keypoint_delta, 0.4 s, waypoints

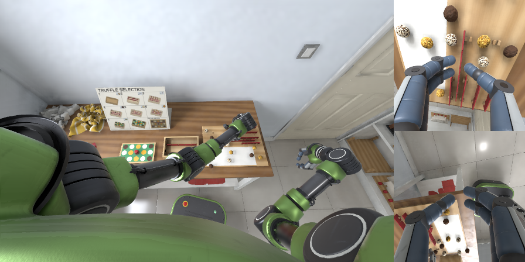R 534 743 238, 0 100 0, -6 0 -100, 13, tips 0 -16 145, 12 15 147, -12 15 147. L 231 819 428, 0 99 -11, -4 11 99, 14, tips 0 16 146, 12 -15 146, -12 -15 146. Base. Camera 1709, 0 87 49, 100 0 0

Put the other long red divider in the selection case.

R500500500499500504499500495t500500501i500500500m500500500 L513514501501500504501500496t500500500i500500500m500500500 B500500500
